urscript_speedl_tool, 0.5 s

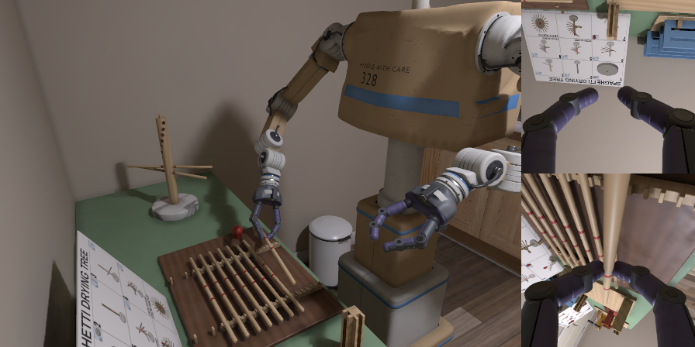R -16 557 842, -13 73 -68, 84 44 31, 4, tips 0 -11 145, 0 10 146. L 206 370 528, -84 44 -32, 41 11 -91, 18, tips 0 17 146, 0 -17 146. Base. Camera 654, -2 39 92, 100 5 0

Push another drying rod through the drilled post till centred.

speedl(in_tool([0.067, -0.068, -0.179, 0.13, 0.22, 0.66]), a=5) # right
rq_move(255) # right
set_thumb([0.000, 0.000, 0.000]) # right
set_index([0.000, 0.000, 0.000]) # right
speedl(in_tool([0.000, -0.001, -0.001, 0.00, 0.00, 0.00]), a=5) # left
rq_move(218) # left
set_thumb([0.000, 0.000, 0.000]) # left
set_index([0.000, 0.000, 0.000]) # left
set_base([0.000, 0.000, 0.000])
